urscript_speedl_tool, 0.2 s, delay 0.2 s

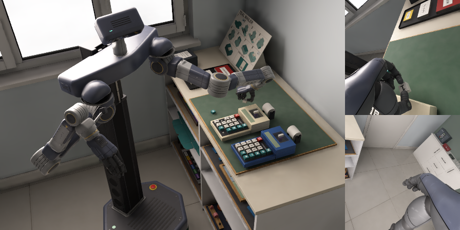R -306 1087 1089, 0 100 0, 80 -1 -59, 96, tips 15 -12 123, 21 106 124, 4 106 125, -13 107 122, -28 104 102. L 295 1315 1746, 1 100 0, 84 -1 -55, 8, tips 18 -30 107, 18 -61 108, 7 -45 63, -10 -42 57, -22 -42 51. Base. Camera 1406, -4 62 78, 100 7 0

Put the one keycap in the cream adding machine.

speedl(in_tool([-0.002, -0.001, 0.000, 0.00, 0.00, 0.00]), a=5) # right
rq_move(0) # right
set_thumb([0.000, 0.000, 0.000]) # right
set_index([0.000, 0.000, 0.000]) # right
set_middle([0.000, 0.000, 0.000]) # right
set_ring([0.000, 0.000, 0.000]) # right
set_little([0.000, 0.000, 0.000]) # right
speedl(in_tool([-0.188, -0.143, 0.013, 0.01, 0.03, -1.26]), a=5) # left
rq_move(255) # left
set_thumb([0.000, 0.000, 0.000]) # left
set_index([0.000, 0.000, 0.000]) # left
set_middle([0.000, 0.000, 0.000]) # left
set_ring([0.000, 0.000, 0.000]) # left
set_little([0.000, 0.000, 0.000]) # left
set_base([0.000, 0.000, 0.00])
